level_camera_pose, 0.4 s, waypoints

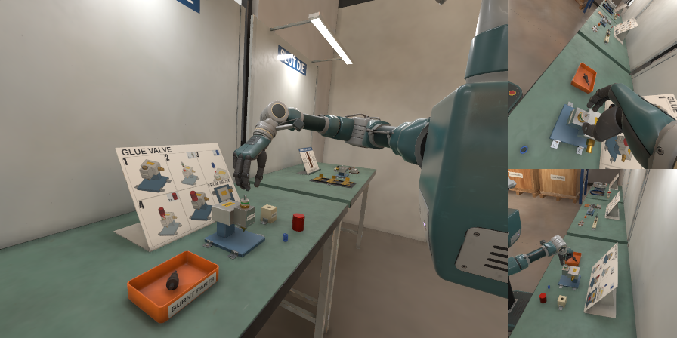R 0 156 623, 0 100 0, -66 0 -75, 31, tips 15 24 124, 24 70 125, 7 69 125, -10 40 66, -21 39 60. Base. Camera 339, 1 18 98, 100 -5 0
R500539406500600500434500425031t500500500i500500500m500500500r500500500l500500500 B500500500

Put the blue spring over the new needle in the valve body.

R521546411500600500434500425030r500499499l500500499
